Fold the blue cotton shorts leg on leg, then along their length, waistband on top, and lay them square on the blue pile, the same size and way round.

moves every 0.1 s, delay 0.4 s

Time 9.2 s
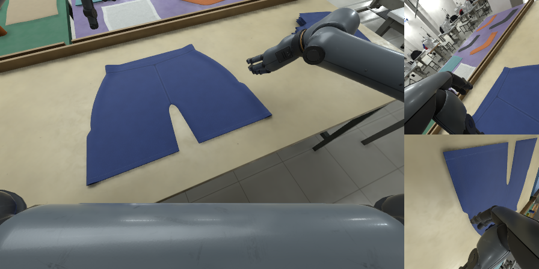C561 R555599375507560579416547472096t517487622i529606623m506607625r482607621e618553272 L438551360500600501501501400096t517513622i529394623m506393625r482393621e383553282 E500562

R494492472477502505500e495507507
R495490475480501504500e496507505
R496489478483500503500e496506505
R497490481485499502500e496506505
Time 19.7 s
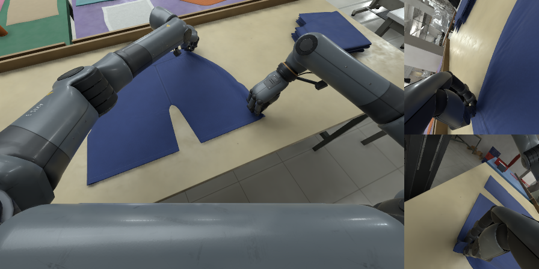C561 R547622339499600501409500459000t516537625i524554626m506553626r487549622e611573276 L480621423480590539415504447000t516452619i524442625m506447622r487447621e437569311 E500562

Lr500501500
Rt506536482 Lm500507497
hold
hold
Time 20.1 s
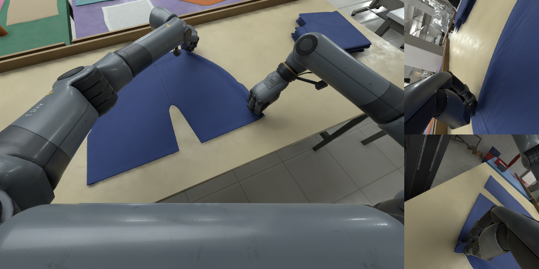C561 R547622339499600501409500459000t516540625i524554625m506554625r487549622e611573276 L480621423479590539415504447000t517449618i524447624m506446623r487449621e437569311 E500562

R501499501499501499500 L498500501
R500494501 L498496501
R498489501 L498491501500501500500
R497484500 L498487499t504489495i499511495m500505498
R495482498 L496486498t503496499i499507497m500503499
R493483497 L494487497500501500500t503497499
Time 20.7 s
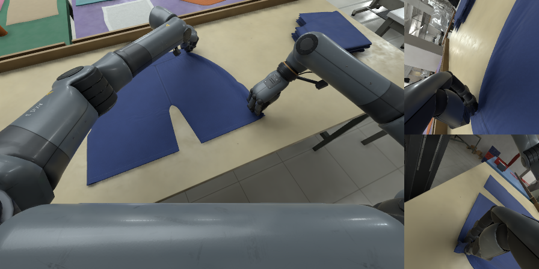C561 R547621339500600500408500460000t516540625i524554625m506554626r487549622e611572276 L479621423479590539415503447000t515449618i524447624m506446623r487450621e436568310 E500562

R492484497 L492489497t503494498i499509496m500504499
R492488498499500500500 L493492497t504490496i499512495m500505498
R496494499 Lt504487494i499513494m500506498
R499499499 Lt505484492i499515493m500507497r500499500
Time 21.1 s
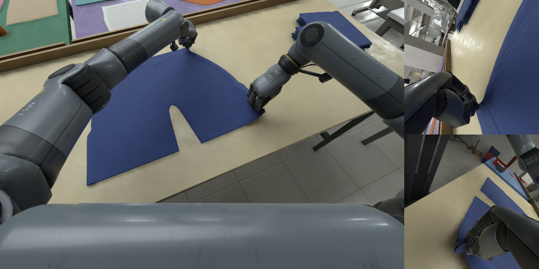C561 R545615339500600500408500460000t516540625i524554625m506554626r487548622e611570276 L478615422479590539415503448000t515450619i524447624m506446623r487450621e433567310 E500562

Lt505482490i499516492m500508496
R500500500 Lt504487493i499513494m500506497
Lt503494497i499509497m500504499
R498499499 L497500498t501502500i500504499m500501500 B501500499
